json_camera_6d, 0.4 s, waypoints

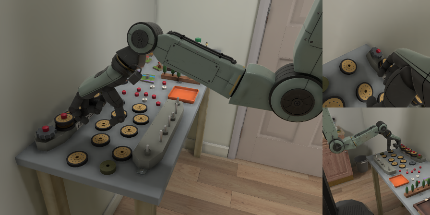R -167 41 709, -3 86 50, -100 -6 3, 35, tips 21 19 135, 20 93 137, 8 52 90, -14 49 79. Base. Camera 1198, 3 -86 -51
{"arm": {"position": [-0.167, 0.041, 0.709], "rotation": [-0.058, 0.503, -0.863, -0.998, -0.057, 0.034], "gripper": 0.035, "thumb": [0.021, 0.019, 0.135], "index": [0.020, 0.093, 0.137], "middle": [0.008, 0.052, 0.090], "ring": [-0.014, 0.049, 0.079]}, "base": [0.000, 0.000, 0.000]}

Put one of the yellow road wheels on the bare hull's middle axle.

{"arm": {"position": [-0.168, 0.086, 0.735], "rotation": [-0.059, 0.504, -0.862, -0.998, -0.059, 0.033], "gripper": 0.035, "thumb": [0.021, 0.020, 0.133], "index": [0.020, 0.093, 0.135], "middle": [0.008, 0.053, 0.089], "ring": [-0.013, 0.048, 0.079]}, "base": [0.000, 0.000, 0.000]}
